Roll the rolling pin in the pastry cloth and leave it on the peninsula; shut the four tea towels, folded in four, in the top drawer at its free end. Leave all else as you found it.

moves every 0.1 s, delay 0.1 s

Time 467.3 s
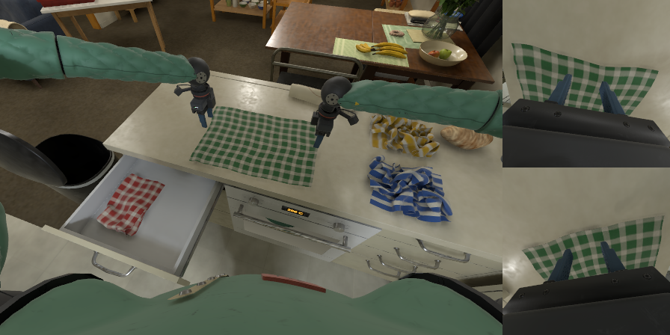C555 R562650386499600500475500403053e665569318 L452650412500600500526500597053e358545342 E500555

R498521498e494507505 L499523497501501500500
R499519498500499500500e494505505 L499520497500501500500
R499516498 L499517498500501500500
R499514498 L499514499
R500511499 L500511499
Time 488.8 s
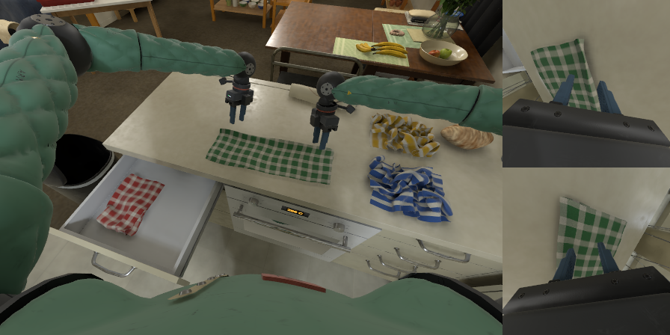C555 R560650379502595469531470410042e659571324 L484649412485595473571529564044e394552361 E500555

R477499485507483503500 L514499493505517494500
R476498485507483503503 L515498494505517493500
R476497485507483503500 L515497494505517493500e502500501
R477497485507483503503e495500506 L514497493505517494505e501498502
R477497485507483504500e493498507 L515497492505518494500e502499500
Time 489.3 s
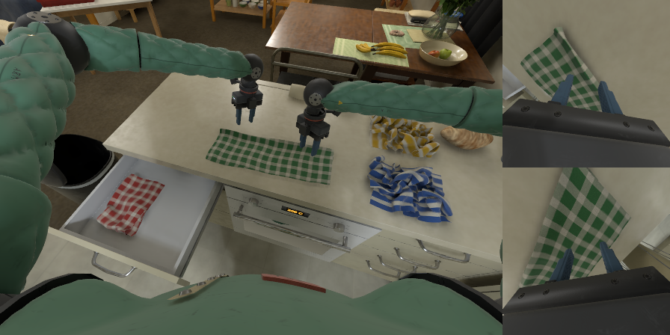C555 R550648372505598481556482419053e658570326 L491647410488598485588517543052e393551361 E500555

R476496485507483504500 L516497493505518494503
R475499484507483503500 L515499493505517494500
R475498484507483503505 L516498493505517493503
R476497485507483503500 L515497493505517493500
R475498486507484503500 L517498492504517494500
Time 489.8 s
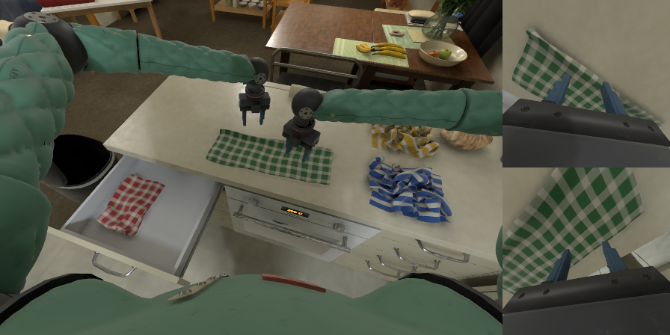C555 R538647364502600495579495439058e655571329 L500647407496600497599504514058e392551361 E500555

R471501492504485502500 L522500490503516496500e512503504
R468505500501486501500 L527504487501514499500e522503507
R467506504500487500500 L528506487500512500500e526504508
R467507505500488500500 L529507486500512500500e525507507
R466506504501488500500 L529506485501513500500e526506507
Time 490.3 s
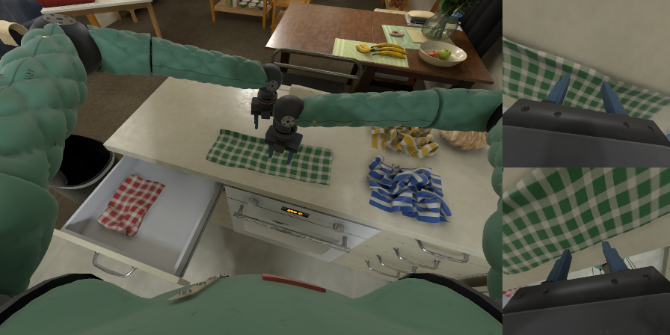C555 R522649363500600500592500462058e645574338 L513648402500600500599500488058e399552363 E500555

R468505503501488500500 L528504485501512500500e525506506
R480504501 L517503490500507500500e515507503
R492500500500497500500 Le506503501
hold
R499501498500500500500
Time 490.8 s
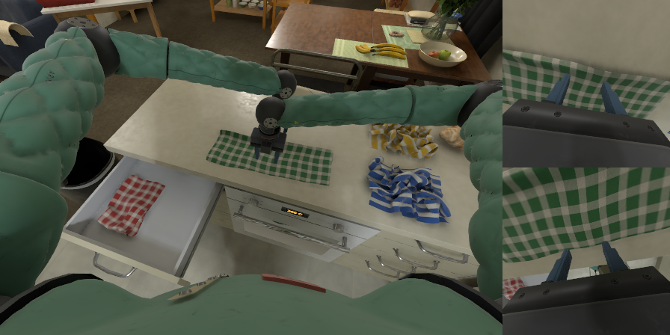C555 R512651364500600500597500475058e634576345 L523651397500600501597500474058e408555365 E500555

R499501500 L499501499
R499509500500501500500 L498510497500501499500
R499517500 L497519496
R498522499500501500500 L497523495499501500500
R498521500500502500500 L498521496e504512500
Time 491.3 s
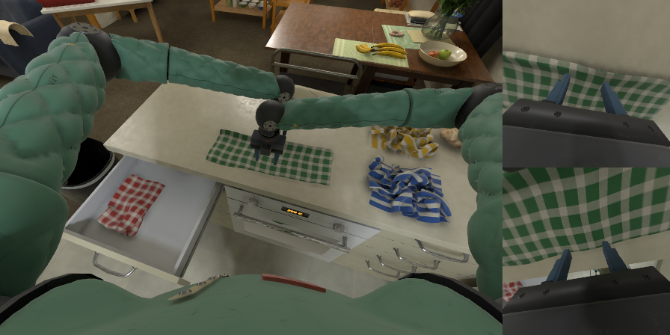C555 R512655365500600500596500474058e634577345 L522656397501600500596500473058e407557365 E500555

R499517500 L498517497e503509500
R500513499 L498514498e503509500
R499511498 L499511498e503508500
R499510499 L499510499e503507500
R499507499 L499506500
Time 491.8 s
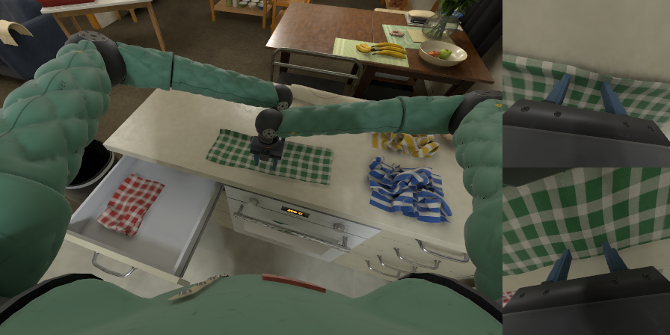C555 R512663365500600500596500472058e633582345 L522663396500600499596500473058e409562365 E500555

hold
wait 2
R499501499 L499501499
R499502499 L499502499
R499503499 L499503499
R499504499 L499504499
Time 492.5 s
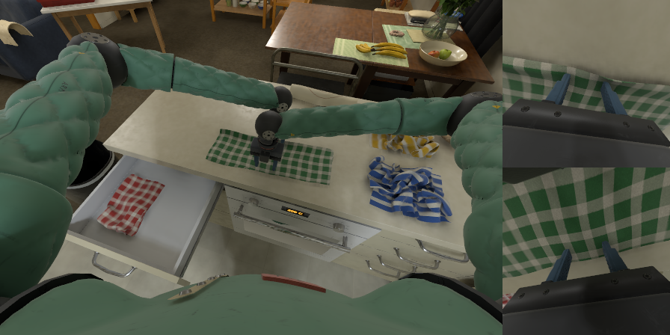C555 R512664365500600500596500472058e633583344 L522664396500600499596500473058e409562365 E500555

R499504499 L499504499
R499504499 L499503499
R500504499 L499503498
hold
R499504499500500500491 L499503499500501500490
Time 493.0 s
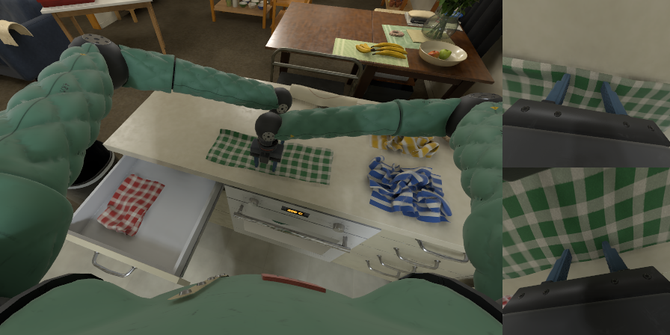C555 R512665365500600500596500472058e632583345 L522665396500600500596500473058e409563365 E500555

L499504499500501500490
hold
R500503499
R500503499500500500492 L499503498500500500492
hold
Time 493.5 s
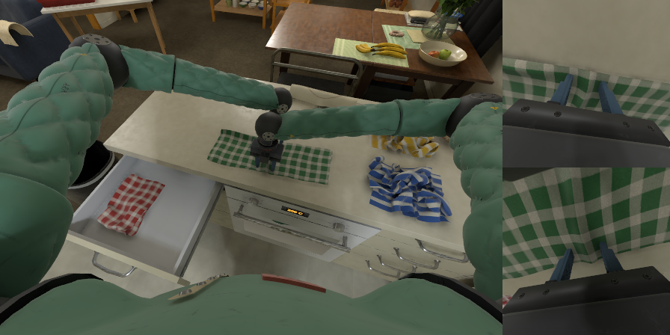C555 R512665365500600500596500472049e632583345 L522665396500600500596500472048e409563365 E500555

hold
hold
R500504499500500500490 L499503498500500499491
hold
R499503499 L499504499
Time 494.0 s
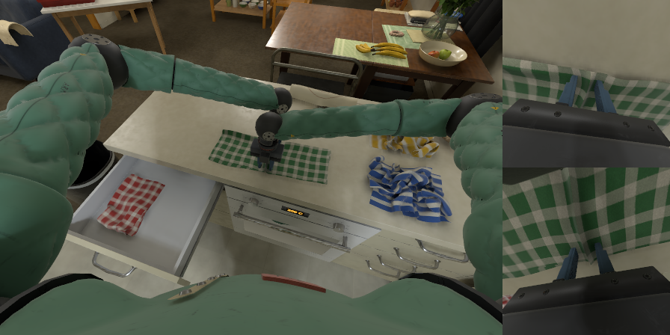C555 R512665365499600500596500472032e633583344 L522665396501600500596499472033e409563365 E500555

hold
R500503499501500500492 L499503498499500500492
hold
R500504499 L500503498500500500500
hold
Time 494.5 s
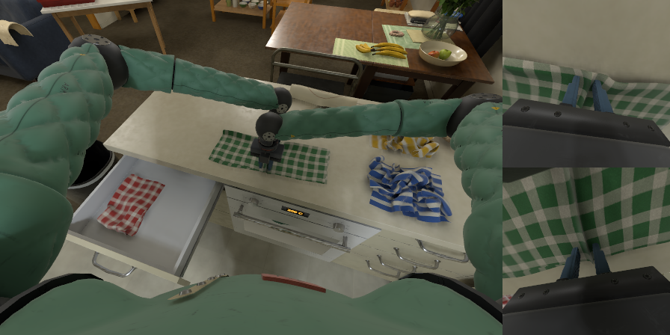C555 R512665365499600500596501472025e633583344 L522665396500600500596500472025e409563365 E500555

R500503499500500499491 L500504498500500500490
hold
hold
R499504499 L499503499
R499504499500500500493 L499503498500500499492
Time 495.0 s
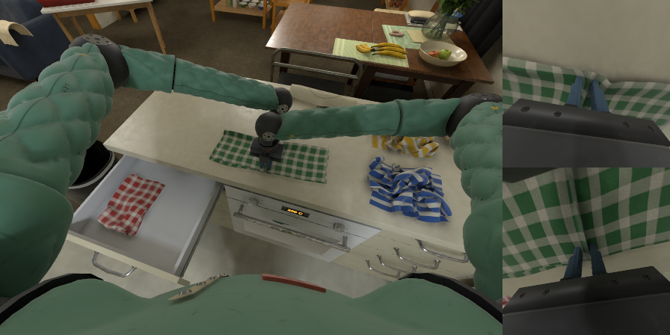C555 R512665365500600500596500472017e632583345 L522665396500600500596500472016e409563365 E500555

hold
R500503499
hold
R500503499500500500495 L499504498
R500504499500500500495
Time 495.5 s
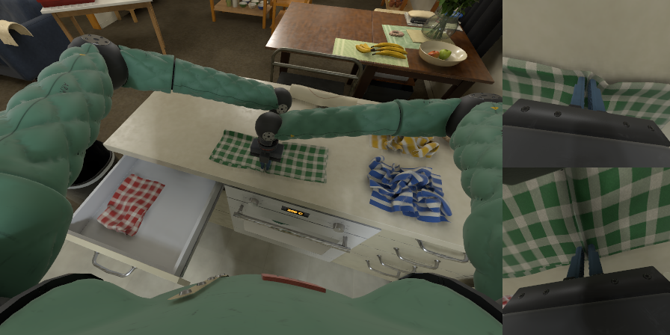C555 R512665365500600500596500472003e633583345 L522665396501600500596500472008e409563365 E500555

hold
R499503499
hold
hold
R499504499 L499503498
hold
hold
R499503499 L499504498
hold
hold
hold
R500504499 L499503498
hold
hold
R499503499 L499504498
hold
hold
R499504499
hold
hold
R500503499
hold
R499504499 L499503498
hold
hold
R499503499 L499504498
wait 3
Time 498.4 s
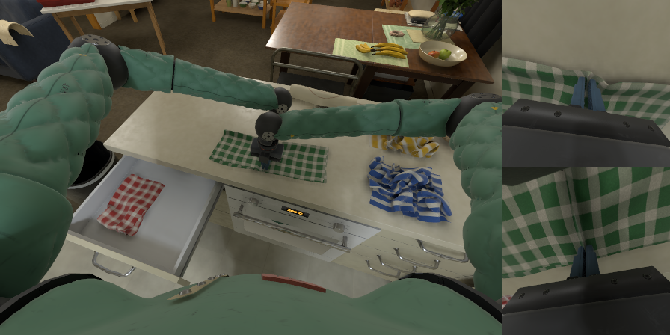C555 R512665365500600500596500472003e633584345 L522665396501600500596500472008e409563365 E500555

R500504499
hold
L499503498
R499503499
L499504498
hold
R500504499
hold
hold
R499503499
hold
R499504499
hold
hold
hold
R500503499
hold
hold
R499504499
L499503498
hold
hold
hold
R500503499
R500502499
L499502498
R499501499
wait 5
R499499499 L499499498
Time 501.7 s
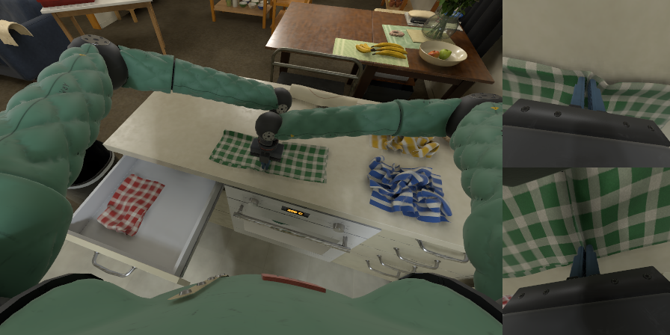C555 R512665365500600500596500472003e633584344 L522665396501600500596499472008e409563365 E500555

R499497499 L499496498
R499495499 L499494499500500500495
R500493499 L499493499
R499491499 L499491499
R499488498 L499488499
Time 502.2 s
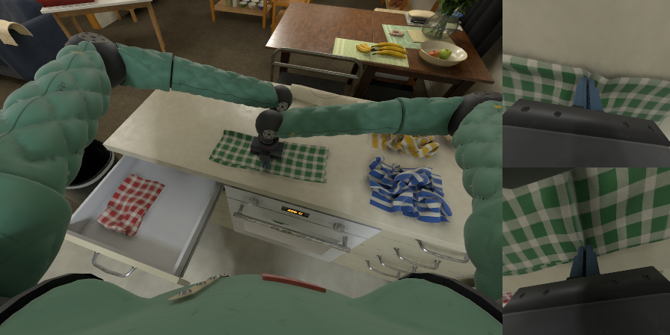C555 R512662365500600500596500472003e633582344 L522662396501600500596499472002e408562365 E500555

R499487498 L499487499
R499486499 L499487498
R499487499 L499487498
R499488499 L500487499
R499493499 L500492499
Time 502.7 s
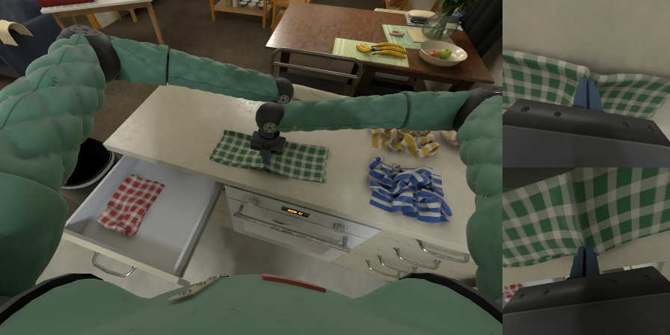C555 R512655364500600500596500472003e634579345 L521655396501600500596500472002e407558365 E500555

R499497499
hold
hold
hold
R498506499 L498505499e504500501
R498509500500500500517 L498509499e505503501
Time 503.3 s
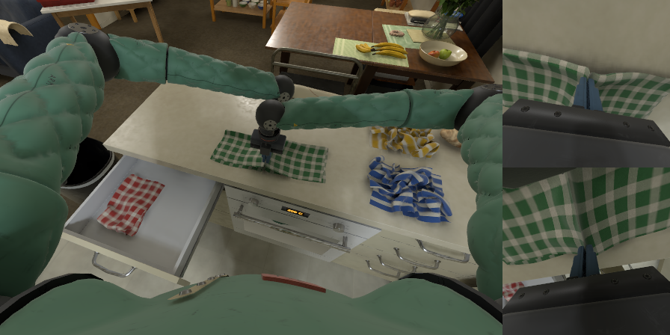C555 R512654365500600500596500472003e634578345 L522654396501600500596499472002e407557365 E500555

R498508500 L499508500e502506500
R499504501501500500537 L499505499
R499503500 L499504499
R499503500 L499504499
R499506499 L499506499
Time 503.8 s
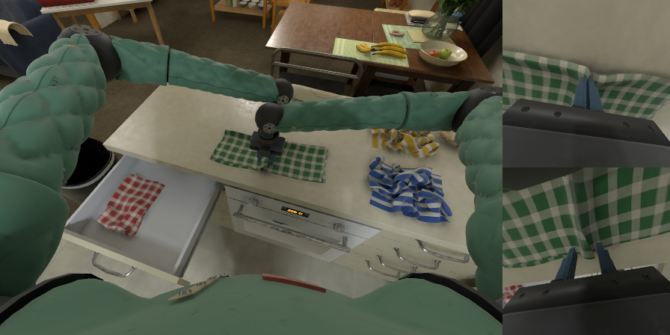C555 R512657365500600500596500472040e633580345 L521657396501600500596499472002e407558365 E500555

R499509499 L499508498
R500511499 L499509498
R500511500 L499509499
R499512500 L499509499
R499511499 L499509499
